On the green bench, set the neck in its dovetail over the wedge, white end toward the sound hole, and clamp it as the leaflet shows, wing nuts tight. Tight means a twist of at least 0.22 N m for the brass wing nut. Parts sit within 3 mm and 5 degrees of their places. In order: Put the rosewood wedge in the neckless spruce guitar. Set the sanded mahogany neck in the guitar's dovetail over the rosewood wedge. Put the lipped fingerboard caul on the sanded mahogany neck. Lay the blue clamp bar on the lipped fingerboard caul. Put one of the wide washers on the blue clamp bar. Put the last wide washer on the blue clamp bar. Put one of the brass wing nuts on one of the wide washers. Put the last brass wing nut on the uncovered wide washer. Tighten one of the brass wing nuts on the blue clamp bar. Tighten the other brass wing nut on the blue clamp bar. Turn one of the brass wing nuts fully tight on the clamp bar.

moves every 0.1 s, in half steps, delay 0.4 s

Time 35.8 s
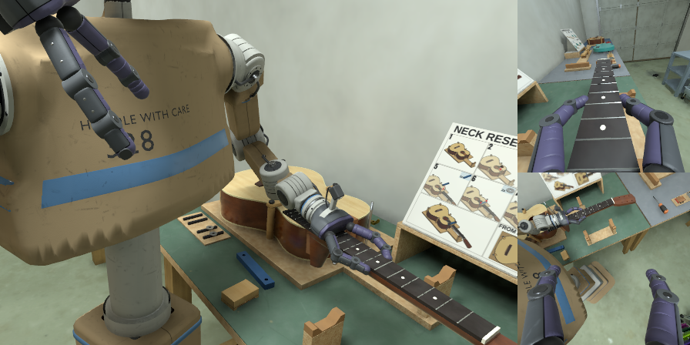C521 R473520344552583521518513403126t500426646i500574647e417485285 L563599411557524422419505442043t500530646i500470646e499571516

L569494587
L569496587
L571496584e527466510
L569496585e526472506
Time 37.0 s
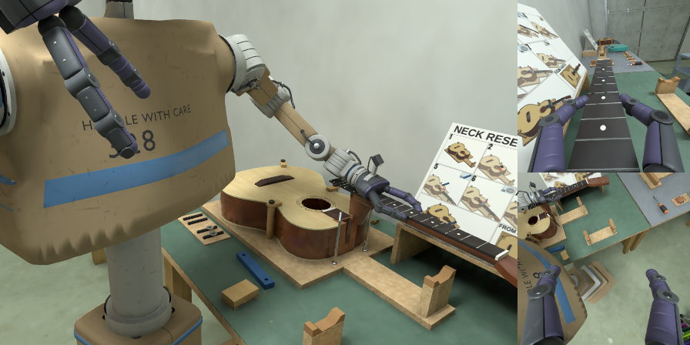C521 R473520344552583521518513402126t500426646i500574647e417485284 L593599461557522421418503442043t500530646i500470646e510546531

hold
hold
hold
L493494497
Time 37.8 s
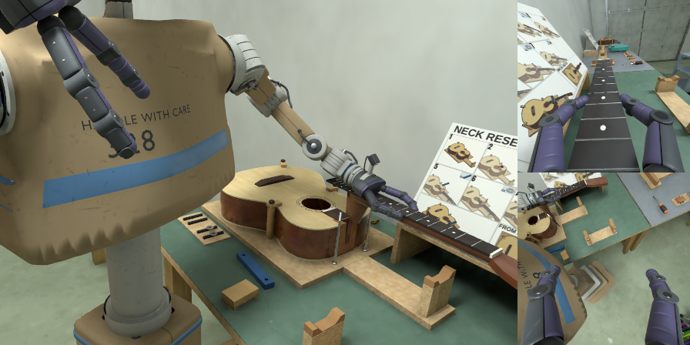C521 R473520344552583521518513402126t500426646i500574647e417485285 L593600461557522421419504442043t500530646i500470646e509546531

hold
L498506500498500499500
L498518500496500499500
L498528500
L496536501
L494542501
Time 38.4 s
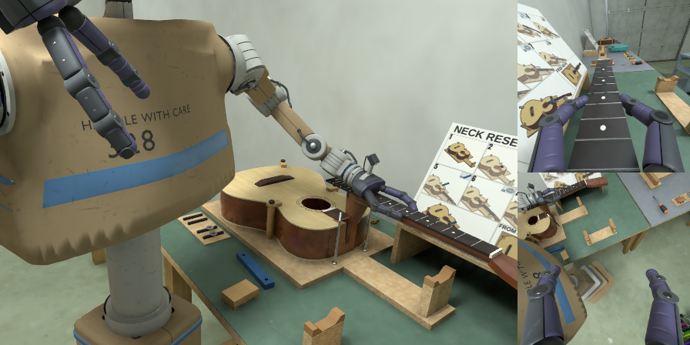C521 R473520344552583521518513402126t500426646i500574647e417485285 L592600461557522421419504442043t500530646i500470646e509547531

L496542501
L496540499
L496538499
L496534501
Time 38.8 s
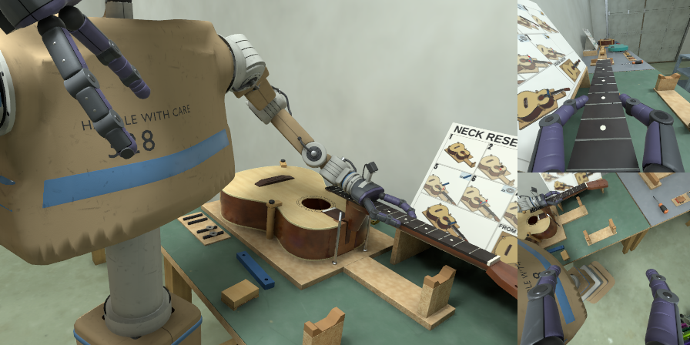C521 R473520344552583521518513402126t500426646i500574647e417485285 L592607461557521421419503442043t500530646i500470646e509554527

L497526503
L497518503
L496512501
L496506501
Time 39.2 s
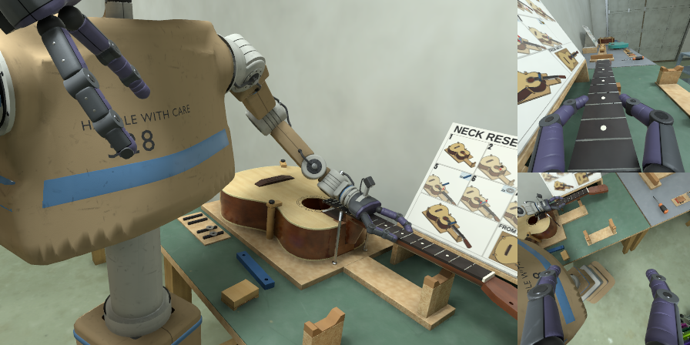C521 R473520344552583521518513402126t500426646i500574647e417485285 L592616461558520421419503442043t500530646i500470646e509560523

L496502499
hold
L498496500
hold
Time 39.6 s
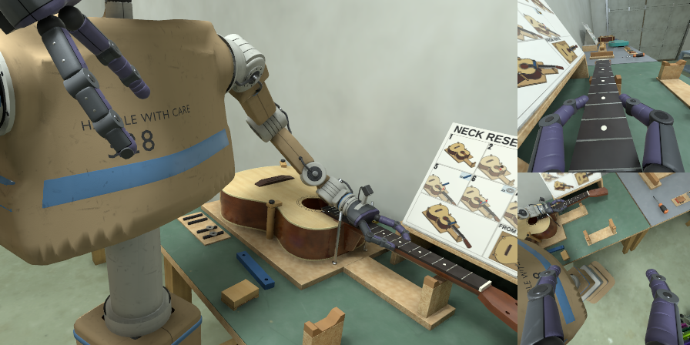C521 R473520344552583521518513402126t500426646i500574647e417485285 L592621462558521421419503441043t500530646i500470646e510563521

hold
L498492499498504499500
L496492499498506499500
hold
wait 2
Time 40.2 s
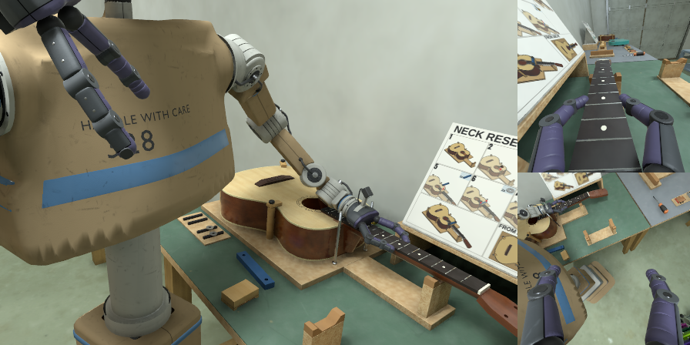C521 R473520344552583521518513402126t500426646i500574647e417485285 L592622462558522421419503441043t500530646i500470646e510563521

L498492500500504498500
hold
L498492499500504498500
L498494499
hold
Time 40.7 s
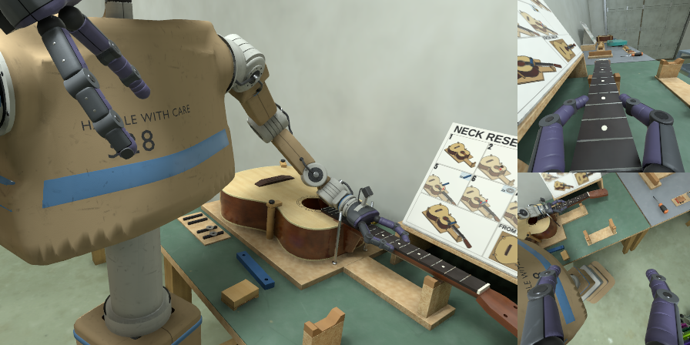C521 R473520344552583521518513402126t500426646i500574647e417485285 L592622462556521420418503443043t500530646i500470646e510563521

hold
L498496500500504498500
L498496500500506498500
L496498501500506500500
L496500501
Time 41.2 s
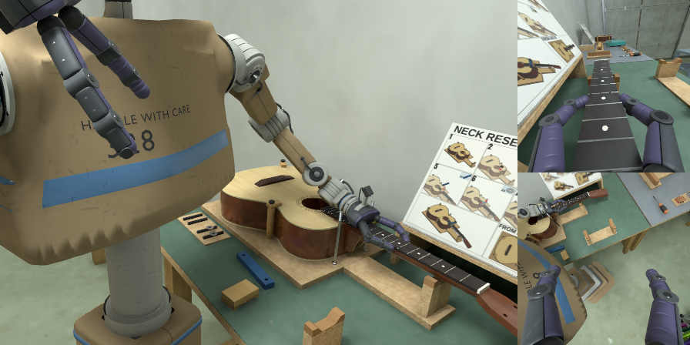C521 R473520344552583521518513402126t500426646i500574647e417485285 L592621462555521419417503444043t500530646i500470646e511562521

L498500499
L498500499
hold
hold
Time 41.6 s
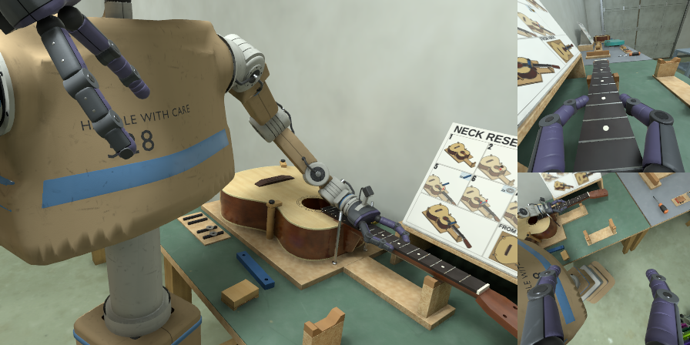C521 R473520344552583521518513402126t500426646i500574647e417485285 L591622462553522418416503446043t500530646i500470646e512562521

hold
Lt500485496i500522494
L498498500t500501500i500501500
Lt500502500i500498500
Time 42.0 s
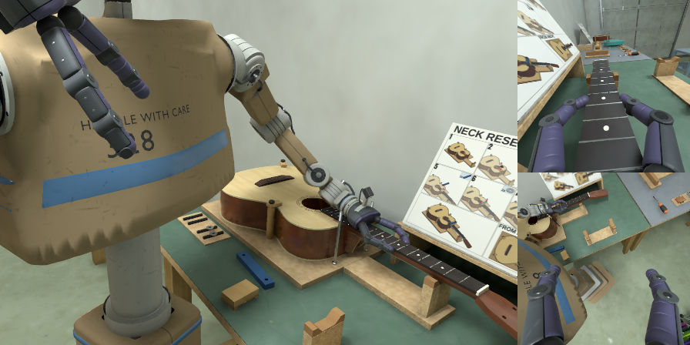C521 R473520344552583521518513402126t500426646i500574647e417485285 L592622462553521418416503446043t500530646i500470646e512563520

Lt500503500i500496500
Lt500507500i500492500
Lt500508500i500491500
Lt500505500i500494500
Li500498500
L496494499
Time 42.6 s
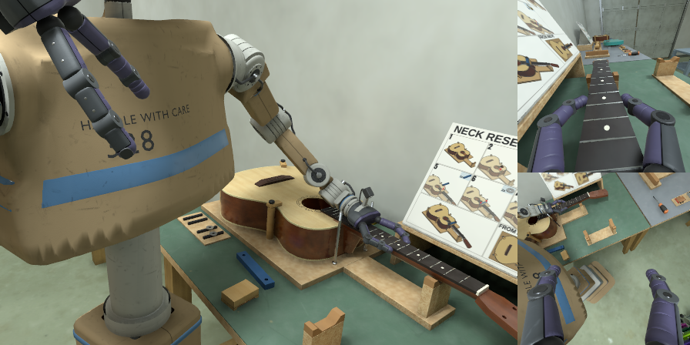C521 R473520344552583521518513402126t500426646i500574647e417485285 L592622462553521418416503446050t500534646i500467646e512563520

L496490499
L498476500
L498458500
L498440499e499456529
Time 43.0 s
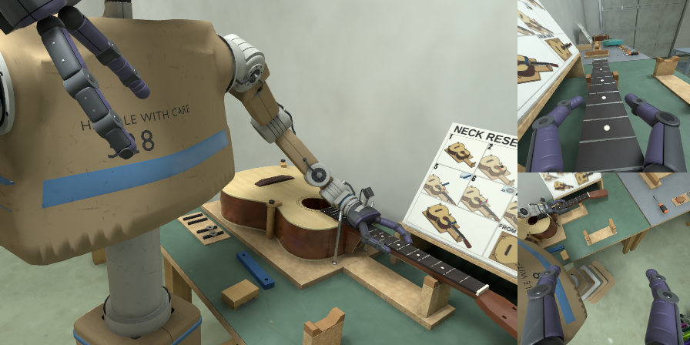C521 R473520344552583521518513402126t500426646i500574647e417485285 L592623462553522418416503447063t500540646i500461646e512563520

L496430499
L496432499
L498446499
L498460499
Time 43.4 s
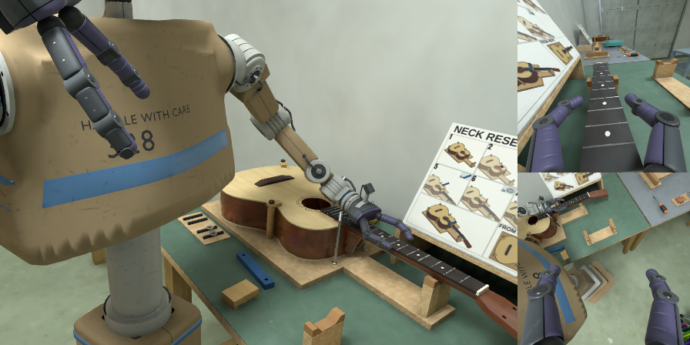C521 R473520344552583521518513402126t500426646i500574647e417485285 L592617462553522418416503447063t500540646i500461646e512557524

L498472499
L496482499
hold
hold
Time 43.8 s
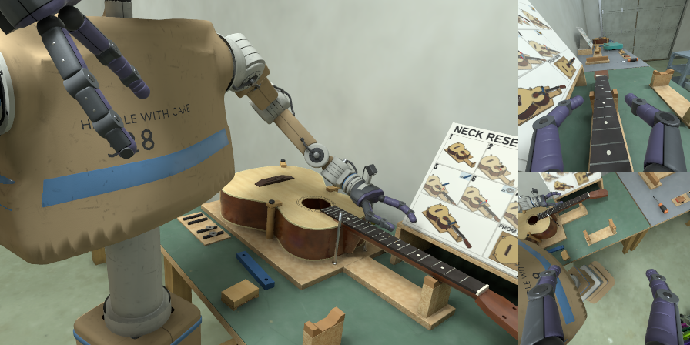C521 R473520344552583521518513402126t500426646i500574647e417485284 L592605462553522418415503447063t500540646i500461646e511549529

hold
B501498502
B502492511
L498496499 B505483524
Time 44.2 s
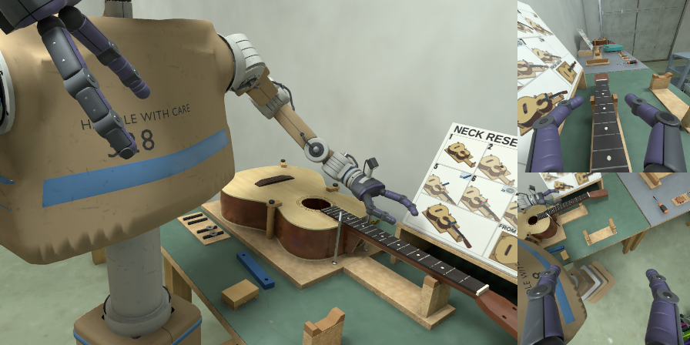C521 R473520344552583521518513402126t500426646i500574647e417485284 L591602462553521418415503447063t500540646i500461646e511548530

B508474537
B511467549
B513460559
B516453568
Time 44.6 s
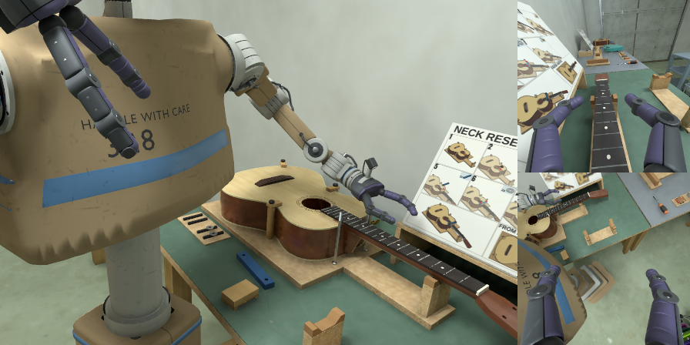C521 R474520343551583522520513403126t500426646i500574647e420485280 L590603463554521419417503445063t500540646i500461646e506548528

B518450573
B519448577
B519445580
B519444581
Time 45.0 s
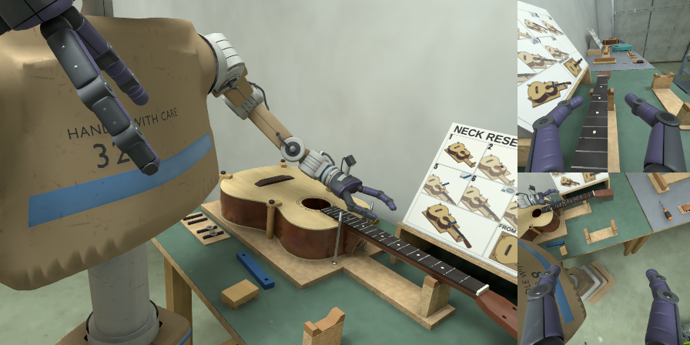C521 R479520332548583529534513407126t500426646i500574647e437485260 L576602468566521428426503433063t500540646i500461646e482548520

B519448577
B517452571
B515456565
B512462555
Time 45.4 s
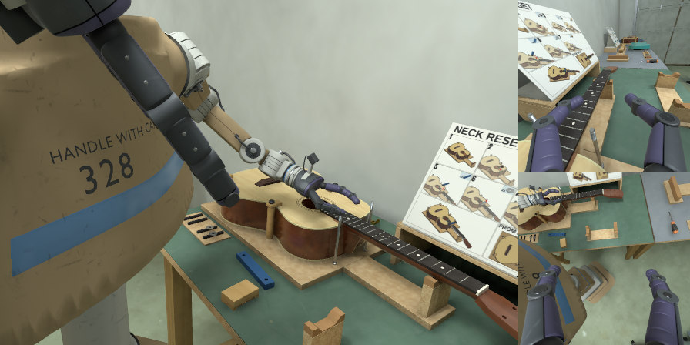C521 R491520318540583539554513417126t500426646i500574647e467485239 L555602473580521444443503418063t500540646i500461646e451548501

B510469545
B507478532
B504487518
hold
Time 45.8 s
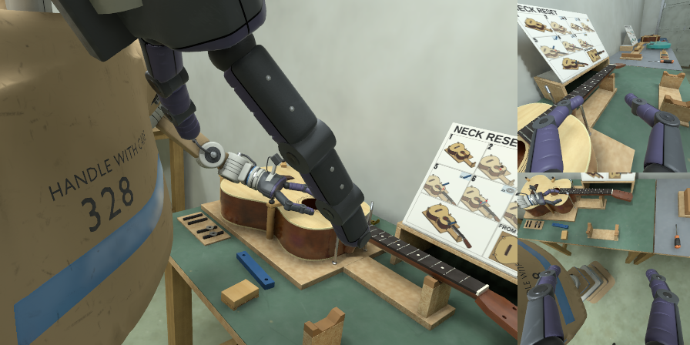C521 R504520308531583547570513429126t500426646i500574647e494485227 L536602472590521462460503408063t500540646i500461646e430548481

hold
hold
hold
hold
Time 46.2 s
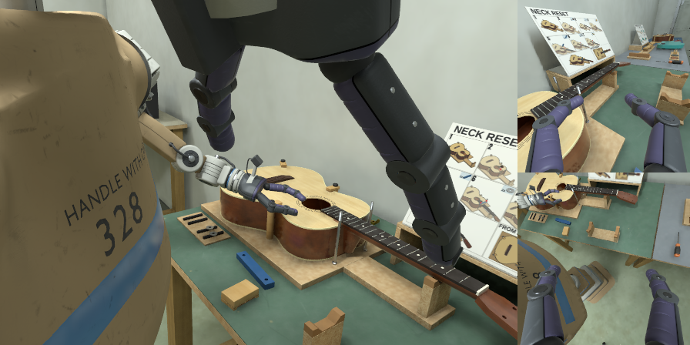C521 R510520305527583549575513435126t500426646i500574647e504485224 L529602471593521469468503405063t500540646i500461646e423548474

hold
hold
hold
L485508487502488508500t500501500i500498500
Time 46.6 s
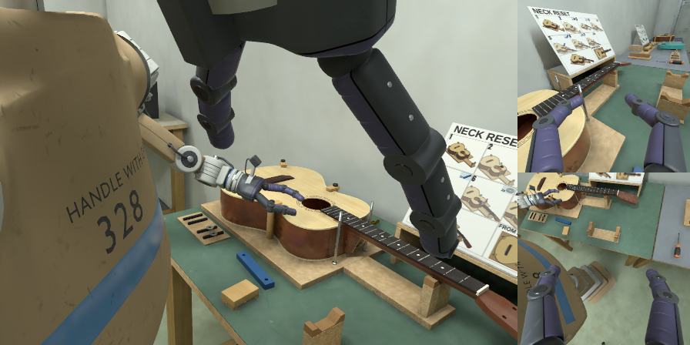C521 R510520306528583549575513435126t500426646i500574647e504485224 L528602472593521469468503405063t500540646i500461646e423548474

L473520473504474516500
L464524467504468519500
L466522467504468519500t500501500
L466526467503468522500
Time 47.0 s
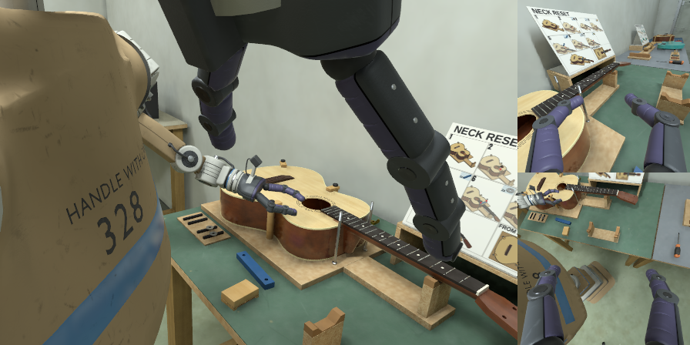C521 R510520305528583549575513435126t500426646i500574647e504485224 L529602472593522470468503405063t500540646i500461646e422547474

L466528467501466522500
L466528469499466523500
L466526469497466521500
L468526468497468521500
